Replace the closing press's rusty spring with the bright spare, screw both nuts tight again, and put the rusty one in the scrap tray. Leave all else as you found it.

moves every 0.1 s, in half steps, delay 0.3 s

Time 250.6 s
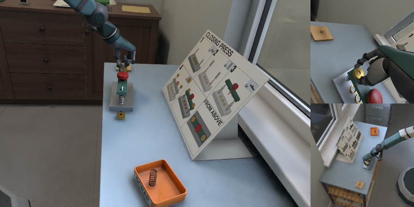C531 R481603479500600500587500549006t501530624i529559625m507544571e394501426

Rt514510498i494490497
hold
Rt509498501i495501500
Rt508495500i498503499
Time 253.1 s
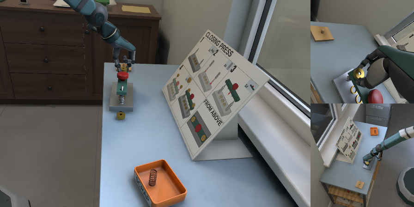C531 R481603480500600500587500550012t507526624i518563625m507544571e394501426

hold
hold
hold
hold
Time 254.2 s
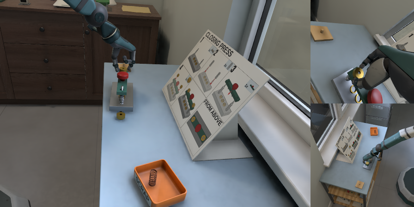C531 R481603479500600500587500549020t515521624i516570625m507544572e394501426

Rt499500500i500495500
Rt500499500i500495500
Rt500501500i499500500
Rt500506499i500497499
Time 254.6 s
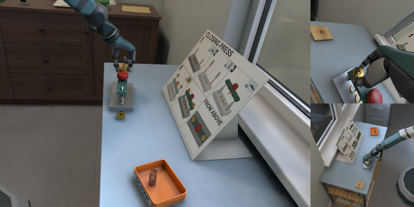C531 R481603479500600500587500549016t515524625i516566625m506543574e394501426

Rt501511498i501493498m500500497
Rt501513497i502490497
Rm500500497
Ri501490497m500500497
Rm500500497
Rm500500497
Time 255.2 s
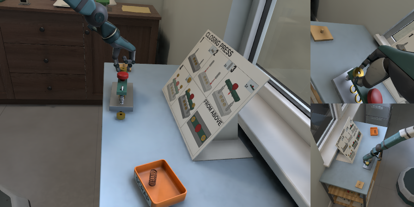C531 R481603479500600500587500549014t515525624i516564625m506543572e394501426

Rm500500497
hold
Rm500500497
hold
Rm500500497
hold
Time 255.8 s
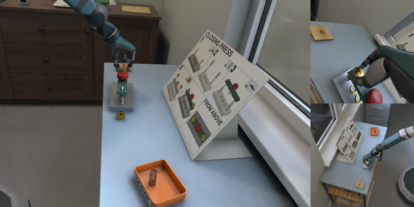C531 R481603479500600500587500549013t515525624i515564625m506543566e394501426

hold
Rm500501499
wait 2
Rt501505499i501495499m500499502
Rt500496500i500504500m500499503
Rt498495500i502505500m500499503
Rt492498500i507503500m500500503
Rt486502500i513498500
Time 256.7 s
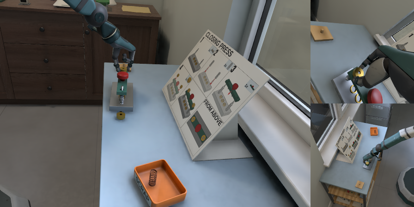C531 R481603479500600500587500549014t515525624i515564625m506544564e394501426

Rt484507500i515493500m500500502
Rt489509500i510492500m500500502
Rt498510500i503491499
Rt506512500i495489498
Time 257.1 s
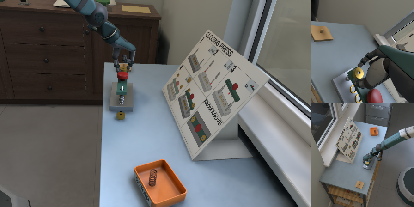C531 R481603479500600500587500549018t505522625i525567625m506543567e394501426

Rt510512499i493488497m500500501
Rt510507500i493491498
Rt510506499i494492497
Rt511506499i494492496
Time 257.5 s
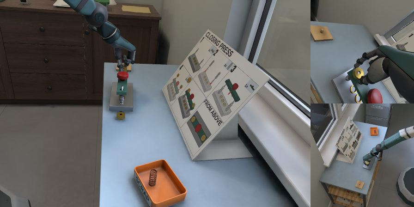C531 R481603479500600500587500549004t500532625i531558625m506543569e394501426

Rt512507499i493492496
Rt514507498i493492496m500500501
Rt515507498i493492496
Rt516508498i494491496
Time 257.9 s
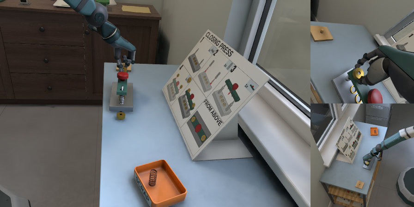C531 R481603479500600500587500549005t501531624i528559625m506543569e394501426

Rt515509498i494491497
Rt513511498
Rt510498501i496502500
Rt508495501i498505500
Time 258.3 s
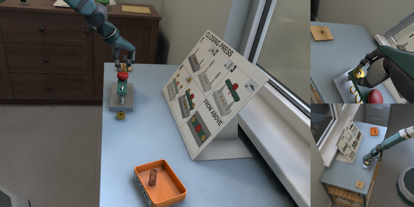C531 R481603480500600500587500550011t506527624i520563625m506543570e394501426

Rt507495500i500505500
Rt498497500i504503500
Rt489501500i511499500
Rt484506500i515494500
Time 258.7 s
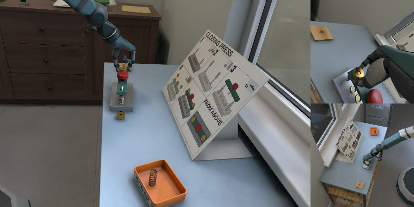C531 R481603479500600500587500549017t514523625i515566625m506543570e394501426

Rt485508500i513492500
Rt494509499i506492499
Rt503511499i498490498
Rt509513499i493488497
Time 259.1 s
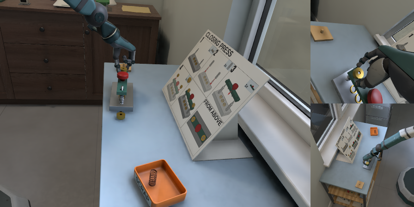C531 R481603479500600500587500549013t500525625i531564626m506543570e394501426

Rt511508500
Rt510506500i494492497
Rt511506500i494492497
Rt512506499i493492497
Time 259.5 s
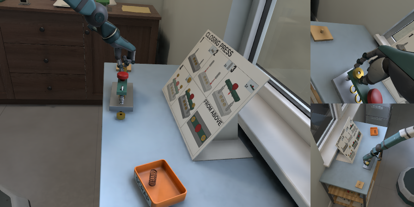C531 R481603479500600500587500549003t500532624i530558625m506543570e394501426

Rt513507498i493492496
Rt514507498i492492496
Rt515508498i493492496
Rt516508498i494491496
Rt515510498i496490497
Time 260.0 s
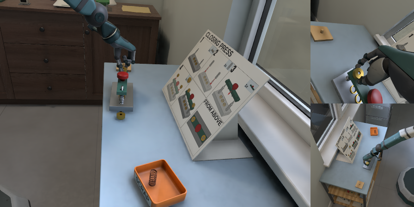C531 R481603479500600500587500549006t501530624i526560626m506543570e394501426

Rt510511498i497490497
Rt509506499i498495498
Rt508498500i499502499
Rt507494500i499505500
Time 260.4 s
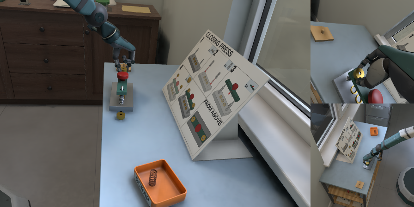C531 R481603480500600500587500550012t506526624i518563625m506543570e394501426

hold
hold
hold
hold
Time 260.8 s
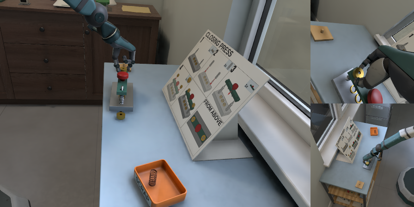C531 R481603479500600500587500549016t513523624i516566625m506543570e394501426

hold
Rt500502500i500502500m500500502
Ri500503500
Rt500500501i500504500m500500502
Rm500500502
R500502500t500499500m500500502
hold
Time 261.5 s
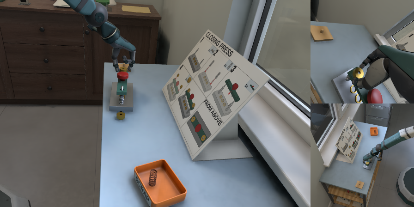C531 R481603479500600500587500549020t515521624i515570625m506543572e394501426

R500502500
hold
R500502500
hold
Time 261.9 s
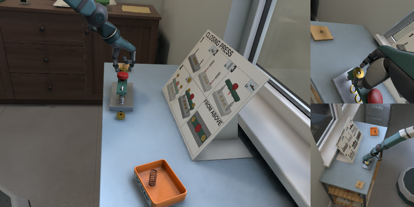C531 R481603479500600500587500549022t515521624i515573625m507543574e394501426

hold
R500502500
hold
hold
hold
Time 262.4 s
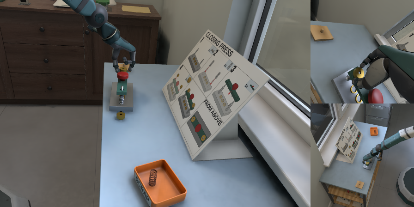C531 R481604479500600500587500549022t515521624i515573625m507543574e394501426

R500502500
hold
hold
hold
hold
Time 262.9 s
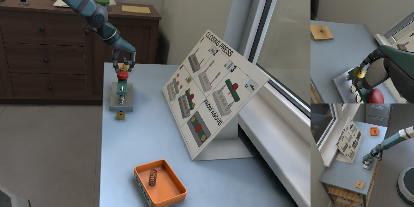C531 R481604479500600500587500549022t515521624i515573625m507543574e395502426

R500498500
R500496500
R500494500
hold
R500496500
hold
